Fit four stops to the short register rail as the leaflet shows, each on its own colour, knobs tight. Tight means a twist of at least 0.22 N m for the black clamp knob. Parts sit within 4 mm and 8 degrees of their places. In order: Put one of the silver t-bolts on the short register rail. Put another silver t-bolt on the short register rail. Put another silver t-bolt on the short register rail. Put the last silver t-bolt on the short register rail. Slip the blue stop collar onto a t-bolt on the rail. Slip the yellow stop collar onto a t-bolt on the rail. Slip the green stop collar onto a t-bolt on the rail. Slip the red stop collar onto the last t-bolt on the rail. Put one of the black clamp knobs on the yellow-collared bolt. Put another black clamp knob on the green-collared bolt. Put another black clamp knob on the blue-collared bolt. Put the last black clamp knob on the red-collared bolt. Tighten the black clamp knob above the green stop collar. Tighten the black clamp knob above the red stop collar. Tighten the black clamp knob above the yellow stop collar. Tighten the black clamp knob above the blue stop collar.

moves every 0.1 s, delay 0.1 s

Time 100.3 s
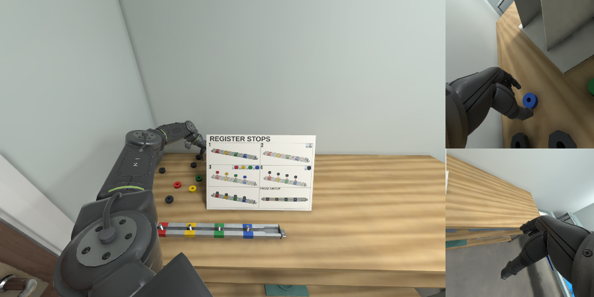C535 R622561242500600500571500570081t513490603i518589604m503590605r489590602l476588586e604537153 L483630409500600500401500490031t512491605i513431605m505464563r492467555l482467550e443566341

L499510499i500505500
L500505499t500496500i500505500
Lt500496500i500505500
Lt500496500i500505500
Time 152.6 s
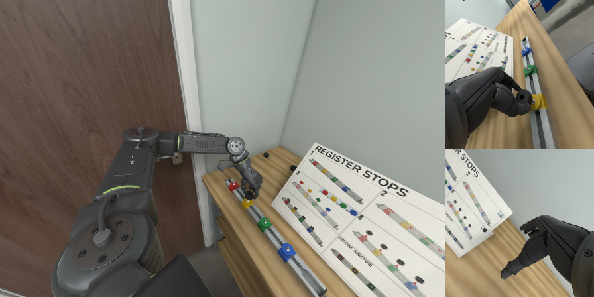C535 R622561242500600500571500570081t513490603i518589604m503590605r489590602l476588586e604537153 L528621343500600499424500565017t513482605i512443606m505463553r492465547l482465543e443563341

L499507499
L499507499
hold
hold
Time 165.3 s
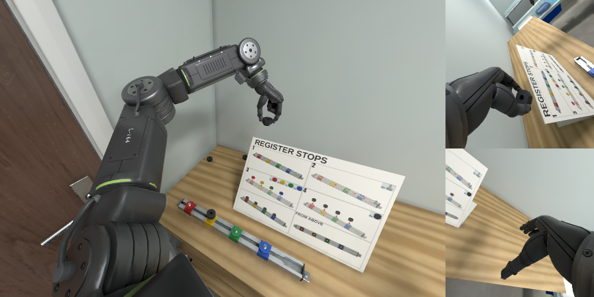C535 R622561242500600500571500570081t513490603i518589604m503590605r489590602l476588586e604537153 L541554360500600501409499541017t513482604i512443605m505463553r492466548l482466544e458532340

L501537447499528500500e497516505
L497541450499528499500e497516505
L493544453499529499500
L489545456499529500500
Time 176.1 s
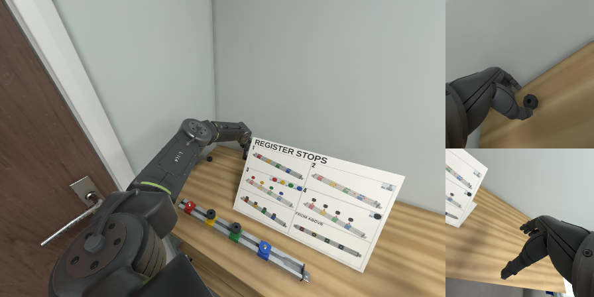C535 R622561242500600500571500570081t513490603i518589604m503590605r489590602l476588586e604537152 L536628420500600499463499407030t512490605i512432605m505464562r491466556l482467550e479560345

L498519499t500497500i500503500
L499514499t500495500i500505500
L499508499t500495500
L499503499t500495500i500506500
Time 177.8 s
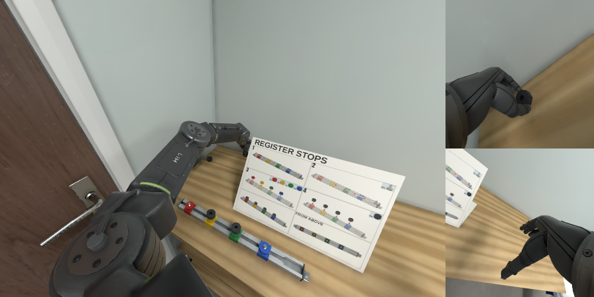C535 R622561242500600500571500570081t513490603i518589604m503590605r489590602l476588586e603537152 L535623420500600500454499411016t513482604i512443605m506464557r491466551l482467546e475558345

L491428496500522500500m500500498r500500498l500500498e481475499
L491428495500524499500e486477498
L492430491500525499500m500499498r500499498l500500498
L494431485500526500500
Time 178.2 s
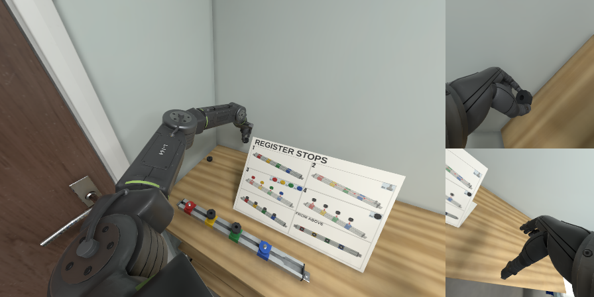C535 R622561242500600500571500570081t513490603i518589604m503590605r489590602l476588586e604537152 L533601419500600500435500424016t513482604i512443605m506464554r492466550l482466544e470551345

L497434478500526500500
L500437471499527500500
L504442463499527500500r500499499l500499500
L507446456499526500500e493480495
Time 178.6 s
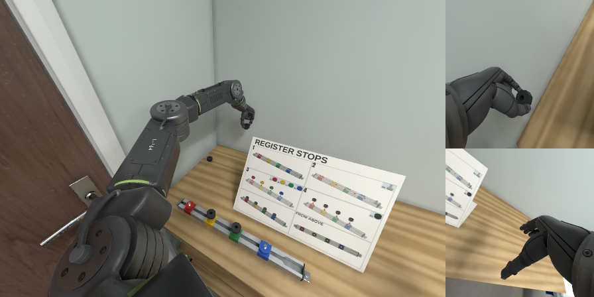C535 R622561242500600500571500570081t513490603i518589604m503590605r489590602l476588586e604537152 L532576412500600500413500450017t513482604i512443605m506463553r492465548l482466543e466543344

L510453450500526500500e490482495
L512459444499526500500e490484495
L514467439499525500500e490488496
L515475435499525500500e490493497
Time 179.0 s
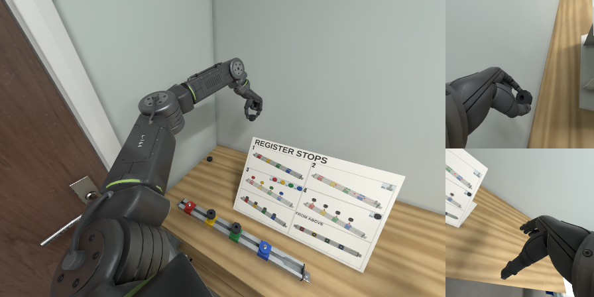C535 R622561242500600500571500570081t513490603i518589604m503590605r489590602l476588586e604537152 L536561396500600501402500478017t513482604i512443605m506463553r492465548l482465543e461537342

L516483432499524500500e490494497
L516491430499523501500e490493496
L515499428499523501500e490494496
L513508428499522500500e491498498
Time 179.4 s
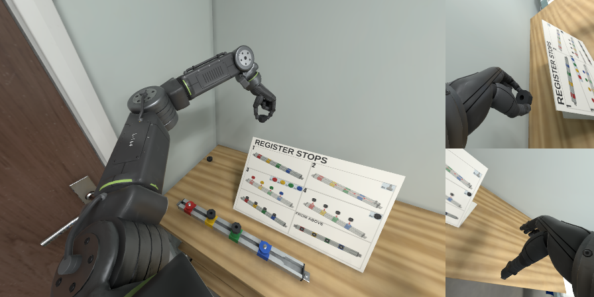C535 R622561242500600500571500570081t513490603i518589604m503590605r489590602l476588586e604537152 L540555376500600501400500503017t513482604i512443605m506463553r492465548l482465543e458536341

L511516428499522500500
L510523430498521500500
L507530431498520500500
L505536434498520500500
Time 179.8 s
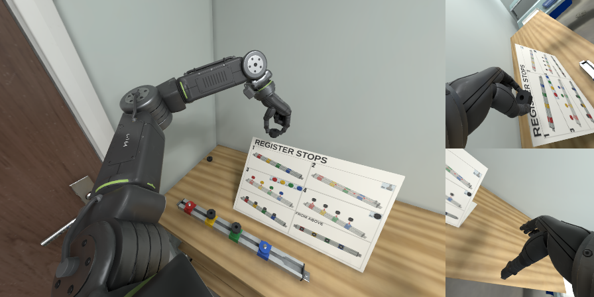C535 R622561242500600500571500570081t513490603i518589604m503590605r489590602l476588586e604537153 L545561350500600501405500531017t513482604i512443605m506463553r492464548l482465543e454537341

L501542436499519500500
L498548440499519500500
L494553444499518500500
L491557448499517501500
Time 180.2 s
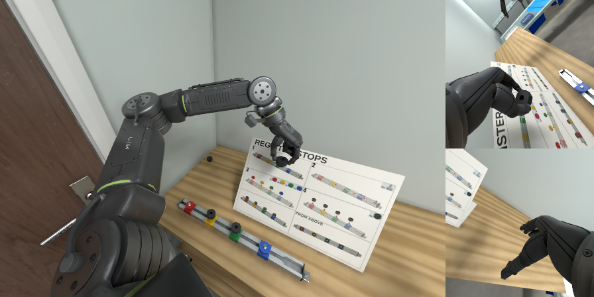C535 R622561242500600500571500570081t513490603i518589604m503590605r489590602l476588586e604537153 L546572331500600501413500549017t513482604i512443605m506463553r492464548l482465543e454541342

L489561452499517501500e503518504
L486563456499516500500e502520504
L484564460499516500500e503522504
L483562463499514500500e503523504
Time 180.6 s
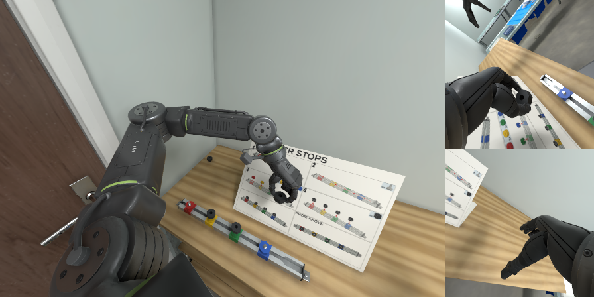C535 R622561243500600500571500570081t513490603i518589604m503590605r489590602l476588586e604537153 L542595314500600501426499568017t513482604i512443605m506463553r492464548l482465543e454549344

L485553469499512500500e506519503
L488539477499509500500e506514502
L492525485499506500500
L495514492
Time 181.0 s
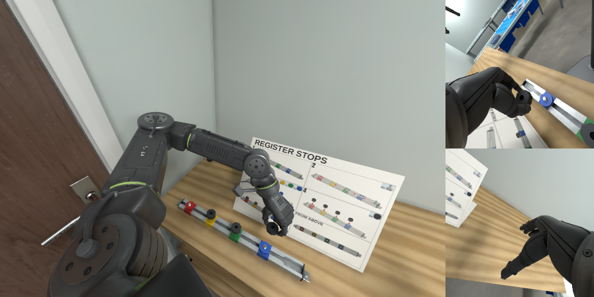C535 R622561242500600500571500570081t513490603i518589604m503590605r489590602l476588586e604537153 L538611304500600500435500576017t513482604i512443605m506463553r492464548l482465543e455554344

L497507496500502500500
L498503498
hold
hold
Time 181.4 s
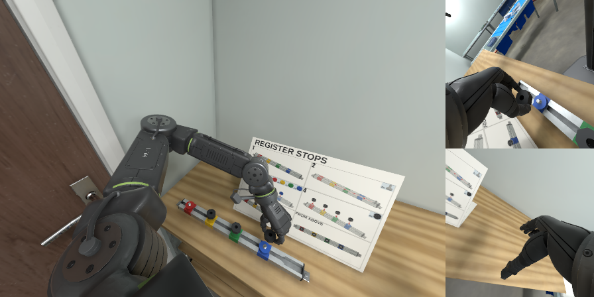C535 R622561243500600500571500570081t513490603i518589604m503590605r489590602l476588586e604537153 L537615302500600500438500578017t513482604i512443605m506463553r492464548l482465543e456555345

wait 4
L498505498
L496510497
L495513496
L495512496
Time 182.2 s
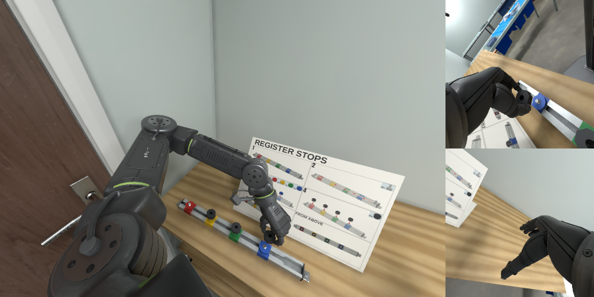C535 R622561243500600500571500570081t513490603i518589604m503590605r489590602l476588586e604537153 L536617302500600500438500578017t513482604i512443605m506463553r492464548l482465543e456556345

L496510497
L497509498
L497509498
L498508499
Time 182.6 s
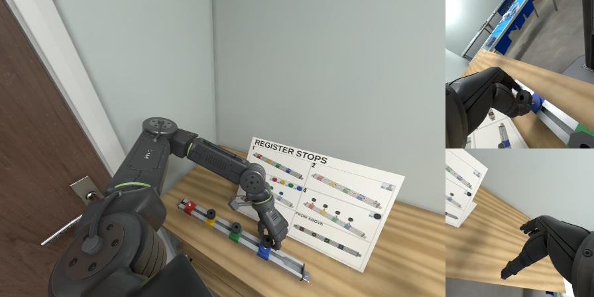C535 R622561243500600500571500570081t513490603i518589604m503590605r489590602l476588586e604537153 L535621301500600500438500578017t513482604i512443605m506463553r492464548l482465543e456557345

L498508499
L499507499
hold
hold
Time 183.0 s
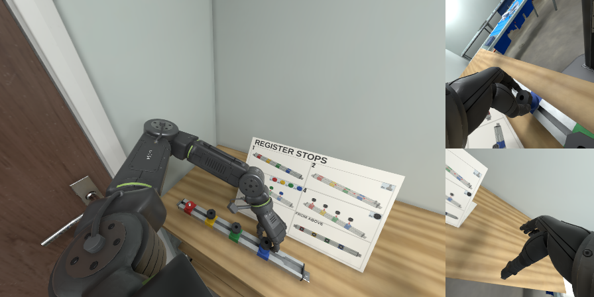C535 R622561243500600500571500570081t513490603i518589604m503590605r489590602l476588586e604537153 L535624301500600500438500578017t513482604i512443605m506463553r492464548l482465543e456559345

hold
hold
L499501500t501481495i503517495
L499501500500503500500t502477493i504521493
L499501499500518500500r500499499
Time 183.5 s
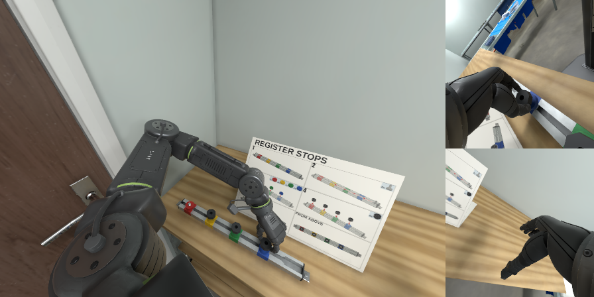C535 R622561243500600500571500570081t513490603i518589604m503590605r489590602l476588586e604537153 L535624301500600500438500579016t512482604i513443605m506463553r492464548l482465543e456559345

L499501499500535500500e526504503
L500501499500548500500
L500500498499551500500t502483496i501517495
L500500498499538500500t501494499i500506499e532504501
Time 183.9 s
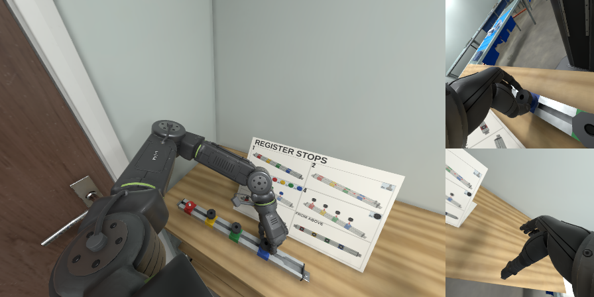C535 R622561243500600500571500570081t513490603i518589604m503590605r489590602l476588586e604537153 L535624301500600500473499596016t513481604i514443605m506463553r492464547l482465543e466561346

L499500498499522500500t500501500i500499500
Lt499501500i501499500
Lt499501500i501498500
Lt499501500i500497500
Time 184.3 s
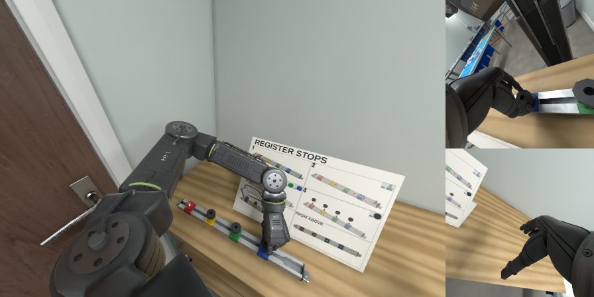C535 R622561242500600500571500570081t513490603i518589604m503590605r489590602l476588586e603537153 L535624300500600499499501600019t513484604i514442605m506463553r492464547l482465543e470561346

L499500500t499505500i500494500m500500501r500501501l500501501
Lt499507500i499493500m500501505r500502503l500500502
Lt500505500i499494500m500502506r500502506l500501503
Lt500501500m500501506r500500504l501502503
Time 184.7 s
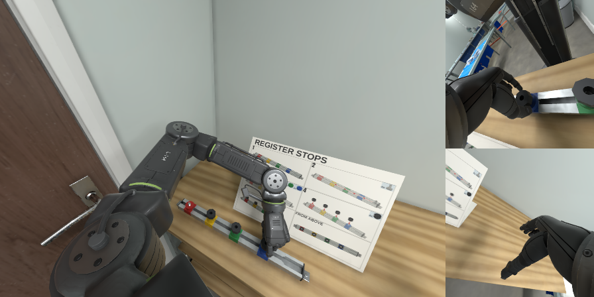C535 R622561242500600500571500570081t513490603i518589604m503590605r489590602l476588586e604537153 L535624300500600499499501600027t512489604i514435605m506463556r492465549l482465544e470561346

L499498500m500500505r500500503l501501504
L499493500500495499500i499499500r500500502
L499485500500489499500l500500503
L500474502500482500500r500500502
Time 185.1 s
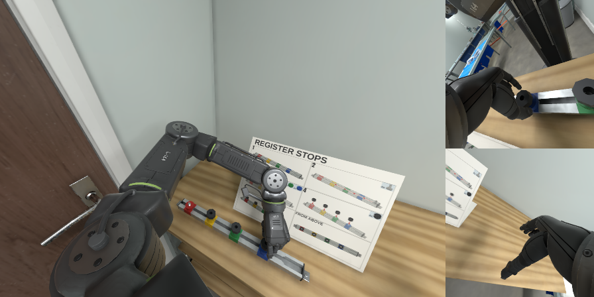C535 R622561242500600500571500570081t513490603i518589604m503590605r489590602l476588586e603537153 L535623300500600499496501600028t512489604i513432605m506464562r492466553l482467548e468560346

L501464506500477500500t500501500i500499500e477482499
L505455518500475500500e476478498
L509449529500475500500r500501501
L512446537500476500500
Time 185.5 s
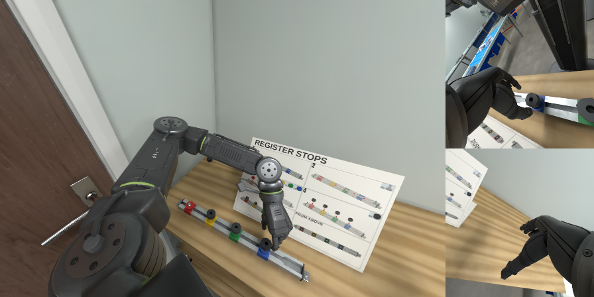C535 R622562242500600500571500570081t513490603i518589604m503590605r489590602l476588586e604537153 L536612304500600500471500596029t512489604i513432605m506464562r492466555l482467550e461554345

L513444540500477500500
L513444542500477500500
L512446543500476500500e494481496
L511449545500475500500e496481496
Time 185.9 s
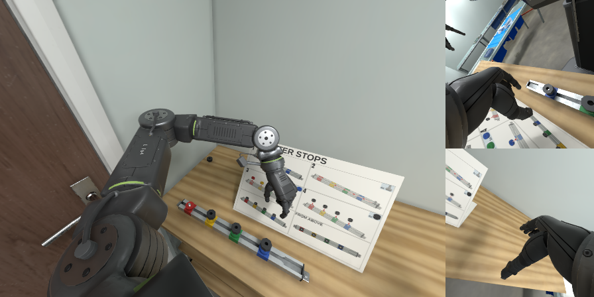C535 R622562242500600500571500570081t513490603i518589604m503590605r489590602l476588586e604538153 L541593318500600499446500584029t512490604i513432605m506464562r492467556l482467550e457548344

L510451547500474500500e498482496
L509454548501473500500e499483496
L508457550501472500500e500483496
L507461551501471500500
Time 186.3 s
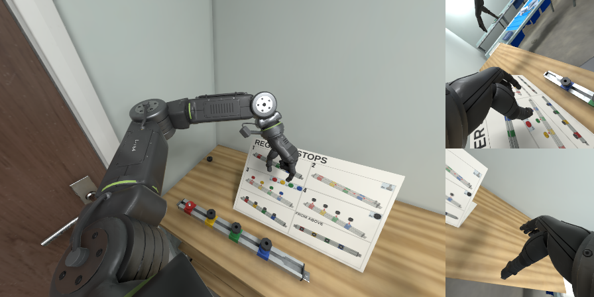C535 R622561242500600500571500570081t513490603i518589604m503590605r489590602l476588586e604537153 L545576334500600499423500564029t512490604i513432605m506464562r492467556l482467550e456542343

L505464552501470500500
L503469553501469500500
L501474554501468500500
L499479555501467500500
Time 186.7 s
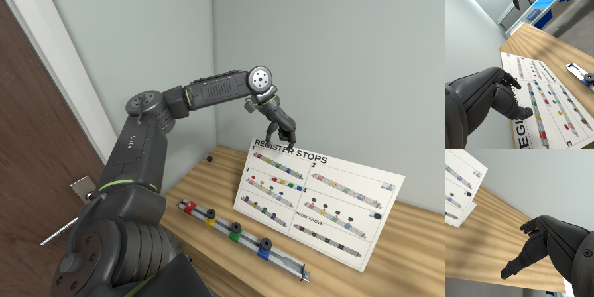C535 R622561242500600500571500570081t513490603i518589604m503590605r489590602l476588586e604537153 L547564352500600499406500533029t512490604i513432605m506464562r492467556l482467550e457537342

L496484555501466500500
L494489555501465500500e504490497
L492494554501464500500e503490497
L489500553501463500500
